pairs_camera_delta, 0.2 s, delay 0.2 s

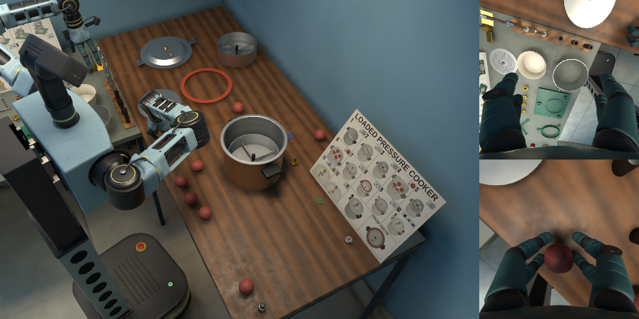R -295 -98 1670, 5 45 89, 98 17 -14, 28, tips 19 -17 133, 19 27 133, -19 29 132, -19 -29 132. L -567 -382 1558, 0 62 78, 65 59 -47, 112, tips 19 66 131, 19 -66 131, -19 -66 131, -19 66 131. Base. Camera 1282, 0 -62 -78

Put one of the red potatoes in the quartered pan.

R: position x=+0 y=+0 z=+0 grip=-22 thumb thumb_x=+0 thumb_y=+10 thumb_z=-2 index index_x=+0 index_y=-13 index_z=-1 middle middle_x=+0 middle_y=-9 middle_z=-1 ring ring_x=+0 ring_y=+8 ring_z=-1 | L: position x=+0 y=+0 z=+0 rotation rx=+0.1 ry=+0.0 rz=+0.0 | base forward=+0 left=+0 turn_left=+0.0
